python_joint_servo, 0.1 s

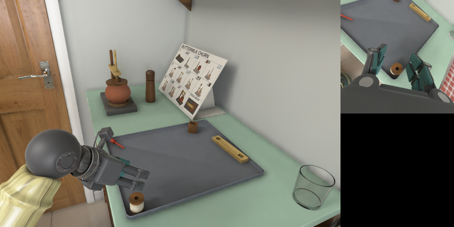R joints 148 125 66 132 79 84 1, 475 -610 116, 71 7 -70, 15 -99 5, 61. Torso joints 639. Base. Camera 235 -982 521, 63 62 -46, 71 -70 3
arm.servo_j([2.587, 2.183, 1.149, 2.305, 1.382, 1.470, 0.013])
arm.gripper.move(0.061)
torso.move(0.639)
base.move(0.000, 0.000, 0.000)

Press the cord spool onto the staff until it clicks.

arm.servo_j([2.571, 2.231, 1.155, 2.294, 1.372, 1.468, 0.024])
